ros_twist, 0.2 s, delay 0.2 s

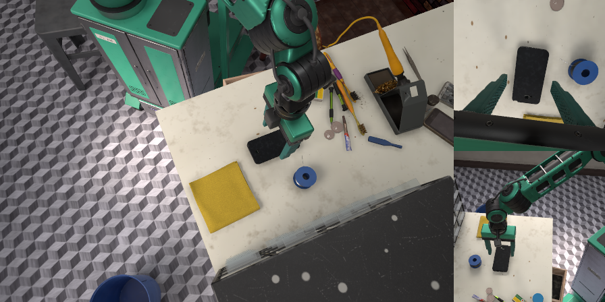R 543 567 57, 1 0 -100, 71 71 0, 88. Camera 838 558 724, -30 -13 -94, -38 93 -1

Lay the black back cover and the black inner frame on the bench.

twist: {linear: {x: 0.005, y: 0.000, z: -0.066}, angular: {x: 0.00, y: 0.00, z: 0.00}}
gripper: {position: 0.088}
